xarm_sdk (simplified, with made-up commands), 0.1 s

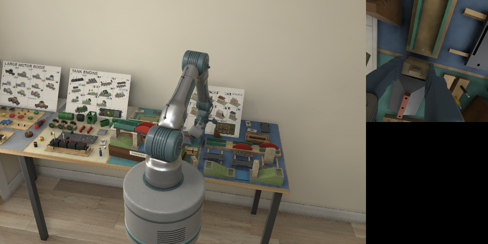R 504 -313 34, 0 0 -100, -92 40 0, 47. Base. Camera -990 197 1102, 83 -22 -52, -23 -97 5
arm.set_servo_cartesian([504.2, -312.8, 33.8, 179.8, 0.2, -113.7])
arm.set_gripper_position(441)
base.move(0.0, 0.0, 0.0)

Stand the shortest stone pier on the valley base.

arm.set_servo_cartesian([504.4, -312.9, 35.7, 179.8, 0.3, -113.7])
arm.set_gripper_position(348)
